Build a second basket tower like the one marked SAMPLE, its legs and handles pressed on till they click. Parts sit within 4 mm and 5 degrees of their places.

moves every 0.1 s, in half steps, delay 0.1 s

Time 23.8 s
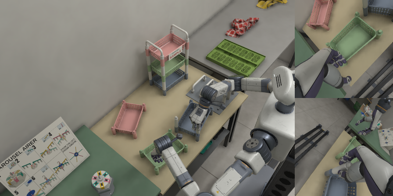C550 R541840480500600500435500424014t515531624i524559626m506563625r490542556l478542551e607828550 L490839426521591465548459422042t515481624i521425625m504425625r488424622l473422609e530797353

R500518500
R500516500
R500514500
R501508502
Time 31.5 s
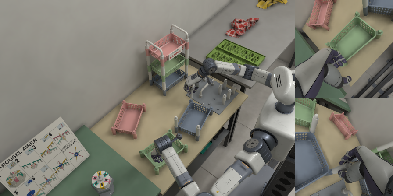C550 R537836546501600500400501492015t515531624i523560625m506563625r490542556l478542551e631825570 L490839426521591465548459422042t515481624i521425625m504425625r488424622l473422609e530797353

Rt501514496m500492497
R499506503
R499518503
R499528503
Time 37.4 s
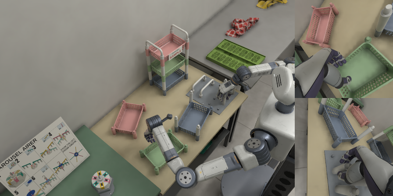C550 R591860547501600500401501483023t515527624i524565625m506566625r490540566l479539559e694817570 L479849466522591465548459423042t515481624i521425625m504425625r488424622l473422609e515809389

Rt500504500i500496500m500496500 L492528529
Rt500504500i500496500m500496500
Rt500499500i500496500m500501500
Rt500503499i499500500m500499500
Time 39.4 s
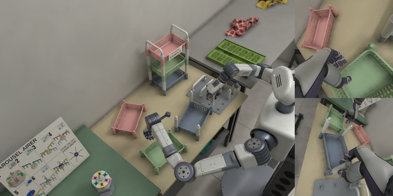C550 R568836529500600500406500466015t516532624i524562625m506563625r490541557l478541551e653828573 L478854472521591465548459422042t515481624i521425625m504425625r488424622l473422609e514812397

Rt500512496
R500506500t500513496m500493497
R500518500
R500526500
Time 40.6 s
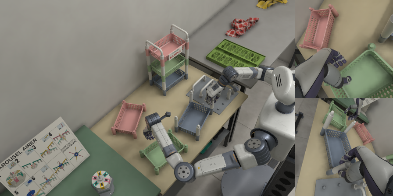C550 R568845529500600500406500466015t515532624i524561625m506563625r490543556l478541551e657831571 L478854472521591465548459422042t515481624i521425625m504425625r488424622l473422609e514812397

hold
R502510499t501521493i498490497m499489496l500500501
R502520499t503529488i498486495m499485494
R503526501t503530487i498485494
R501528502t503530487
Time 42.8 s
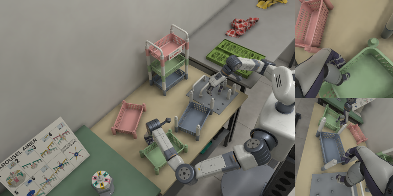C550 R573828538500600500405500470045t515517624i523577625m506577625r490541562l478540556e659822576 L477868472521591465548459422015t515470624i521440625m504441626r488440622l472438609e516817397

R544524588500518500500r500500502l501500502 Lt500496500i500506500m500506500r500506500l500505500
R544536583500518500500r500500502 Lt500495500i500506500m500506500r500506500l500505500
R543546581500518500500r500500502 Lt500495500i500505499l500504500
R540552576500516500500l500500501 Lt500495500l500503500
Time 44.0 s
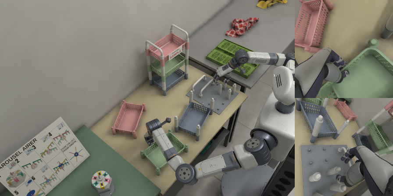C550 R589844569500600500400500492045t515517624i523577626m506576625r490541565l478539560e693811573 L478868472521591465548459422000t515463624i521448626m504450625r487453622l472452609e516817397

hold
L500486500
L500468500
L500450500e490476498
L500438500500498500500e488470499
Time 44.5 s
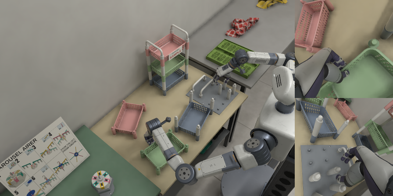C550 R589844569500600500400500492045t515517624i523577626m506576625r490541565l478539560e693811573 L478865472521591465548459422000t516463624i521448626m503450625r487453622l472452609e516816397

R500500500 L500422500499494498500
L500406500499492498500
L500398500498490496500
L501396502498490496500t500488496i500508497m501503499
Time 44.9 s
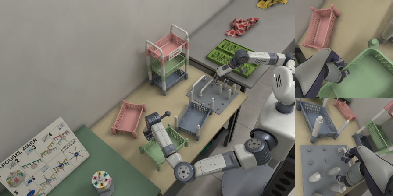C550 R589844569500600500400500492045t515517624i523577626m506576625r490541565l478539560e693811573 L478850472523591466551459424000t516463624i521448626m503450625r487453622l472452609e514810397

L506396508496488497500
L513400516497488499500
L527412531497488499500
L541430547498488496500
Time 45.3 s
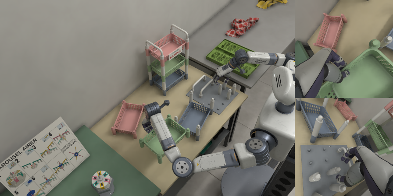C550 R589844569500600500400500492045t515517624i523577626m506576625r490541565l478539560e693811573 L479829473526591467556458429000t516464624i522449626m504450625r487453622l472452609e511802401

L555452562498488496500e495468547
L564470571498486496500e496464549
L569488575496486497500e499472552
L570496577496486497500e502474553
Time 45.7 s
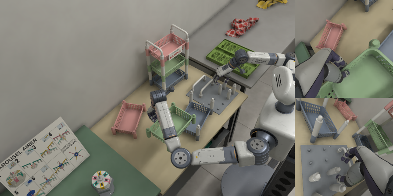C550 R589844570500600500400500492045t515517624i523577626m506576625r490541565l478539560e693811573 L489819484530590469561456434000t516464624i522449626m504450626r487453622l472452609e510795410

L568502578499488498500e504478556
L567504576499488498500
L568506573498488496500e511490562
L568506573498488496500e513482561
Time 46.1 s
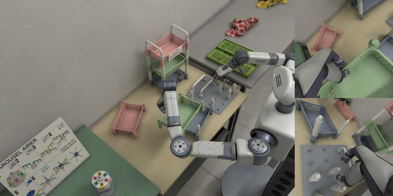C550 R589844569500600500400500492045t515517624i523577626m506576625r490541565l478539560e693811573 L503819500534589471567455441000t516464624i522449626m504450626r487453622l472452609e511791421

L564506571499490498500e515484562
L559506564499492498500e518492563
L549506554499492498500
L537506542
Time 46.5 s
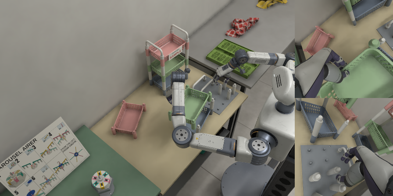C550 R589844570500600500400500492045t515517624i523577626m506576625r490541565l478539560e693811573 L516820514537588472570453446000t516464624i522449626m504450626r487453622l472452609e514789434

L530508532
L524508526500498500500
L514506515
hold
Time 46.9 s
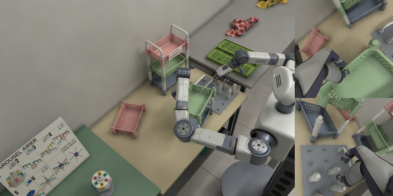C550 R589844569500600500400500492045t515517624i523577626m506576625r490541565l478539560e693812573 L523822522538588473572453448000t516464624i522449626m504450626r487453622l472452609e517789442

L500500500
hold
Lt499488496i498508497r501502499
L498504501
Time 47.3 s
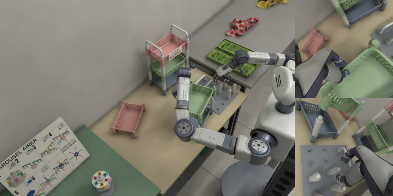C550 R589844569500600500400500492045t515517624i523577626m506576625r490541565l478539560e693812573 L524822522538588473572453449000t516464624i522449626m504450626r487453622l472452609e517789442

L492512502499502498500
L490520503
L494520501
L498518501
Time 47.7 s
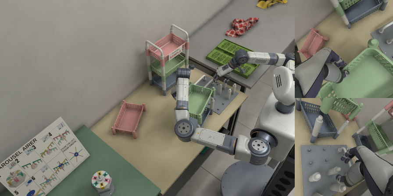C550 R589844569500600500400500492045t515517624i523577626m506576625r490541565l478539560e693812573 L522824523539588473571453448000t515464624i520448626m504450625r488453622l472452609e517790442

L500516500
L500516500
L500514500501500502500
L502514499
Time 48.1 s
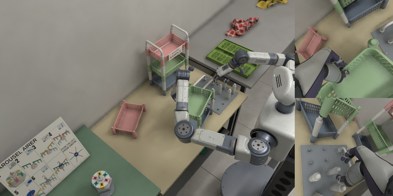C550 R589844569500600500400500492045t515517624i523577626m506576625r490541565l478539560e693812573 L522828523539588473571453448000t515464624i520449626m504450625r488453621l472452609e517793442

L504516498502500504500
L504518498503500505500i500506498m500501500r500499500
L503520496504500507500
L503520496504500507500
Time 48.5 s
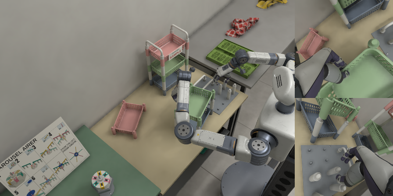C550 R589844569500600500400500492045t515517624i523577626m506576625r490541565l478539560e693811573 L523829523536590475573456447000t515465624i520450625m504451625r488454621l472452609e517793441

L504516496504500507500
L503514496504500507500
hold
L502510499
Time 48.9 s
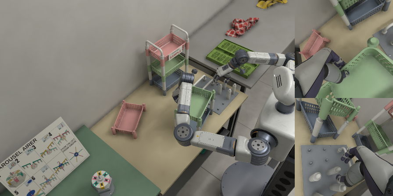C550 R589844569500600500400500492045t515517624i523577626m506576625r490541565l478539560e693812573 L523830523530593478575463446000t515465624i521450626m504451625r488453621l472452609e516794439

hold
hold
L500506500496500497500
L500504500496500496500
L498500501494500492500
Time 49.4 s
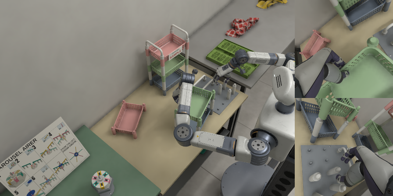C550 R589844569500600500400500492045t515517624i523577626m506576625r490541565l478539560e693812573 L523830523530593478575463446000t515465624i521450626m504451625r488453621l472452609e516794439

L496496502495500489500
L496488502495502489500
L496482502496500491500
L498476501496500493500t501487496
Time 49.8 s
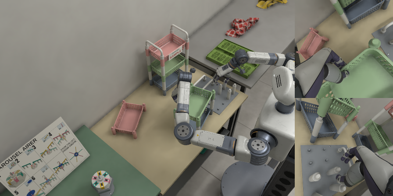C550 R589844570500600500400500492045t515517624i523577626m506576625r490541565l478539560e693812573 L523829523536590475573456447000t515464624i521449626m504450626r488452621l472452609e517794441

L498474501497500495500
L498470501
L498470501e500474504
L500480500e500482504
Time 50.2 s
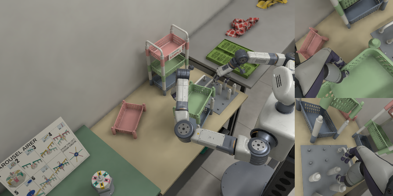C550 R589844570500600500400500492045t515517624i523577626m506576625r490541565l478539560e693812573 L522824523539588473571453448000t515464624i521449626m504450626r488452621l472452609e517791442

hold
hold
hold
hold
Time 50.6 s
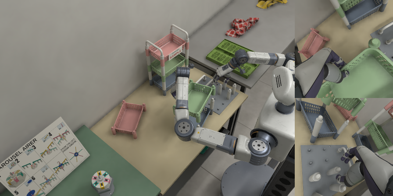C550 R589844569500600500400500492045t515517624i523577626m506576625r490541565l478539560e693812573 L522822523539588473571453448000t515464624i521449626m504450626r488452621l472452609e517789443

L502510499
L502520499498498501500
L500524500
L501522502
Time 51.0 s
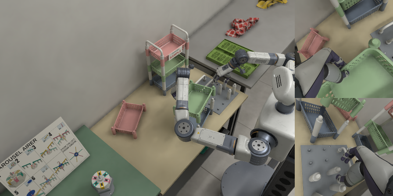C550 R589844569500600500400500492045t515517624i523577626m506576625r490541565l478539560e693812573 L522824523539588473571453448000t515464624i521449626m504450626r488452621l472452609e517790442

L503520501
L502518499
L500518500
L500516500
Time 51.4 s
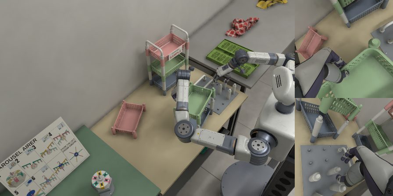C550 R589844570500600500400500492045t515517624i523577626m506576625r490541565l478539560e693812573 L523828523539588473572453449000t515464624i521449626m504450626r488452621l472452609e517792442

L500514500
L500514500500500500500
L502512499502500504500
L504510498504500507500t502487496r500502499
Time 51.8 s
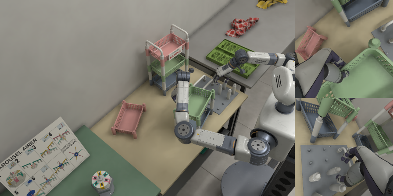C550 R589844570500600500400500492045t515517624i523577626m506576625r490541565l478539560e693812573 L523831523538588473572453449000t515464624i521449626m504450626r488452621l472452609e517794442

L504506498505500511500
L505506497505500511500
L504504498507500510500
L504502498506500508500
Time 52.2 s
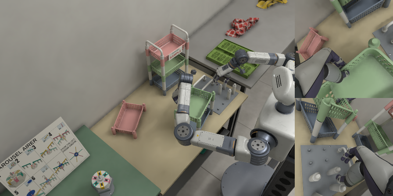C550 R589844569500600500400500492045t515517624i523577626m506576625r490541565l478539560e693812573 L523833523532591476575460447000t515464624i521449626m504450626r488453621l472452609e516795440

hold
L502500499
hold
hold
R500516500t500505501i500494500m500495500 L500500500501500502500t501494498i500503499m500501499r500501500
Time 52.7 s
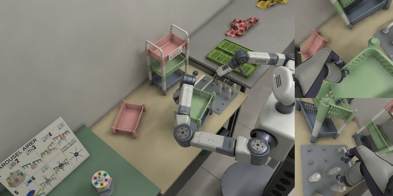C550 R589844570500600500400500492045t515517624i523577626m506576625r490541565l478539560e693812573 L523834523529593478576464446000t515464624i521449626m504450626r487453621l472452609e516796439

R498534501 Lt499500500i500501500m500501500r500501500
R497552499t500505500i500494500m500495500 L499498498t500502500i500498500m500498500r500498500l500498500
R498558501t500506500i500494500m500495500 L500492500t500504500i500496500m500495500r500495500l499496500
R500554500t500506500i500494500m500495500 L500466500t500509500i500485500m500485500r500484500l499487500
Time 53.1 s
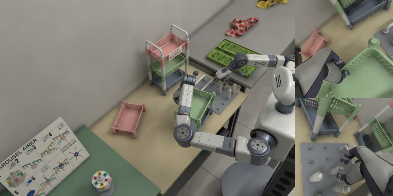C550 R588851570500600500400500492034t515522625i524571626m506571625r490541565l478539560e693814572 L523833523528594479576465446003t515466625i521449626m504449626r487452621l472451609e516796438

R500544500i500493500m500495500 L497436499t500521499i501472499m500476500r499474500l499477501
R500528500t499506500i500493500m500495500 L476422492501500502500t500515499i500476497m500482499r500478500l500480501e495452494
R500516500t499506500i500493500m500495500e501510493 L448430486504498507500t500507499i500488498m500490499l501485500
R499506498t500506500i500493500m500495500 L417462477507496514500i499499500l502492499
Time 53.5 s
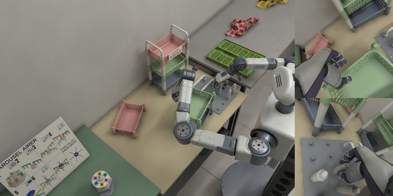C550 R588859570500600500400500492019t515529625i524562626m506564626r490541565l478539560e694816571 L520821522527594479577466446043t515483624i521423625m504426625r487426621l471428610e515790439

Rt500501499i500498499 L400500470512496519500t500499501i500502501
Rt501508498i499497499m500498499 L392520467514496524500
Rt501514496i499495498m500496498r500500497l500500498 L390524468516494528500
Rt502518495i499493498m500494497l501500497 L393524469517494530500
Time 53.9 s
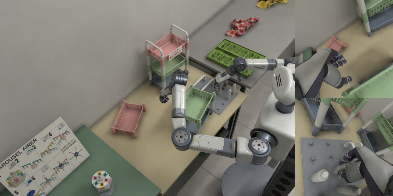C550 R588860569500600500400500492016t515530625i524560626m506562626r490541565l478539560e694817570 L500821516514598488582482446043t515482625i521424625m504425625r487424621l473422609e512788429

R501500502t502516495i499492497r500500497 L393522469519494529500
R501496502i498491497m500492497r500500497l501501497 L392524467520494530500e493522436
R500490500 L392524467520492530500e496518442
R499470498r500500497l500500498 L394526468518492531500
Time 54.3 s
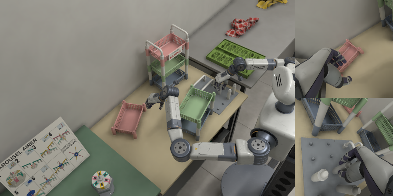C550 R588859570500600500400500492015t515531624i524559626m506563625r490541561l479540556e694817570 L477825510494600501586506449043t515482625i521425625m504425625r487424621l473422609e510793417

R496450496r500500497l500500498 L394526468518492531500
R480428483 L393526469520494530500
R462416468r500501498l500501498 L393526469519494529500
R448414454 L390528468516494528500
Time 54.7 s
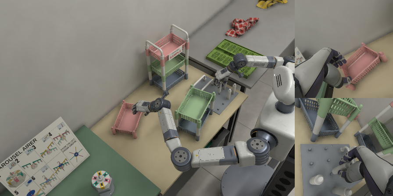C550 R586848567500600500400500492015t515531624i524559626m506563625r490541558l479540553e692816572 L455830504473595512584530455043t515482625i521425625m504425625r487424621l473422609e510798407

R444414450 L394532470514494524500e505524488
R444418450i499492497r499501499l500501499 L414536476512496519500e504520496
R444418450 L440538483509498513500
R443418448 L469528491506498508500
